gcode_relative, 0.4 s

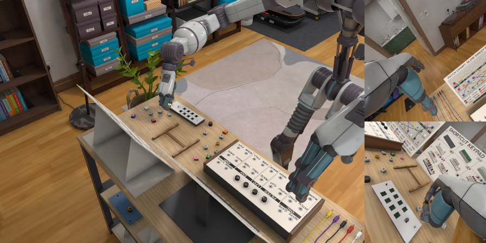R 677 -321 57, 1 0 -100, 77 63 1, 3, tips 24 41 133, 27 73 135, 9 55 81. L 771 487 483, 0 0 -100, -100 0 0, 119, tips 22 14 152, 30 -130 154, 6 -130 154. Base. Camera 1186 669 936, -38 -65 -66, -86 52 -1

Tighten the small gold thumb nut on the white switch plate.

T1 G91 G1 X-24.6 Y-22.7 Z-4.2 A-0.4 B-0.1 C29.5 S0.4
T1 M100 (middle) 0.0 -0.2 -1.3
